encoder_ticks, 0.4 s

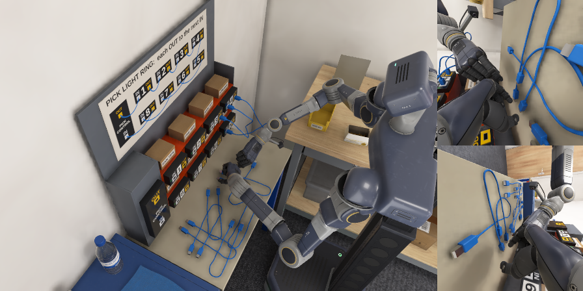R joints 45 64 -111 79 -63 20 61, 546 -63 57, 68 19 -71, -27 96 0, 22, tips 15 21 125, 15 72 125, 6 43 74, -10 40 66, -21 39 59. L joints 32 24 -59 77 52 -41 -98, 573 37 40, 71 -2 -71, 3 100 0, 16, tips 15 -25 125, 15 -68 126, 6 -43 74, -10 -40 66, -22 -39 59. Torso joints 655. Base. Camera 193 839 1280, 30 -58 -76, -89 -46 1
2562,2771,785,2950,1332,2272,2738,22,15,21,125,15,72,125,6,43,74,-10,40,66,-21,39,59,2413,2325,1381,2923,2638,1579,935,16,15,-25,125,15,-68,126,6,-43,74,-10,-40,66,-22,-39,59,655,0,0,2048

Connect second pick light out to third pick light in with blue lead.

2522,2749,846,2868,1359,2323,2687,22,15,21,125,15,73,126,6,43,74,-10,40,65,-21,39,59,2414,2324,1381,2925,2637,1579,936,15,15,-25,125,15,-68,125,6,-43,75,-10,-40,66,-21,-39,59,655,0,0,2048
